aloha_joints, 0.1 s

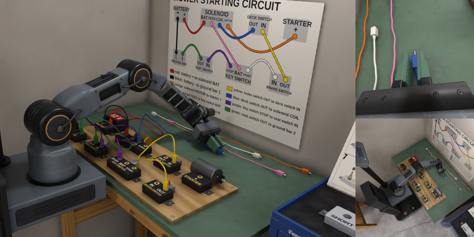R joints -2 65 64 -65 75 -53, 638 -140 877, -2 -88 -48, -100 2 1, 12. Torso joints 491. Base. Camera -314 -972 1448, 62 70 -35, 76 -65 4
[-0.042, 1.139, 1.119, -1.133, 1.307, -0.930, 0.13, 0.491, 0.000, 0.000, 0.000]

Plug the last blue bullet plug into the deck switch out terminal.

[-0.043, 1.070, 1.146, -1.122, 1.326, -0.969, 0.00, 0.492, 0.000, 0.000, 0.000]
